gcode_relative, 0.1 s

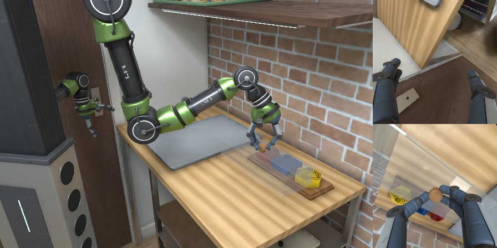R 195 -643 176, 0 0 -100, 16 99 0, 17, tips 0 -18 144, 12 17 146, -12 16 147. L 457 78 100, 53 -27 -80, -76 27 -60, 126, tips 0 75 145, 12 -74 147, -12 -74 147. Base. Camera -713 -603 682, 88 21 -43, 21 -98 -4

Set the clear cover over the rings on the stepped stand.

T1 G91 G1 X15.0 Y-14.1 Z0.0 A0.0 B0.0 C0.0 S2.3
